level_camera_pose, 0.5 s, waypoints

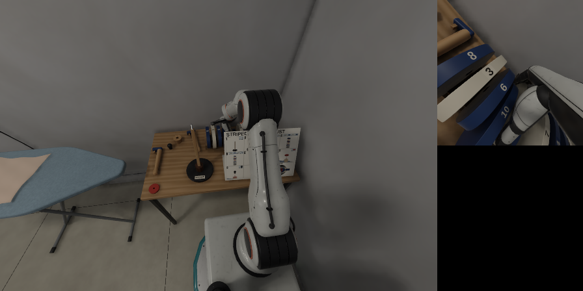R 67 755 745, 21 97 -11, -24 16 96, 136, tips 20 -19 172, 31 153 175, 6 149 178, -21 176 161, -49 161 136. Base. Camera 809, 0 77 64, 100 0 0
R517689436521597489476516596136t500500500i500500500m500500500r500500500l500500500 B500500500

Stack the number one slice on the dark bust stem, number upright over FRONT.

R517684436521597489476516596134t499508502i501505497m500491501l499503498
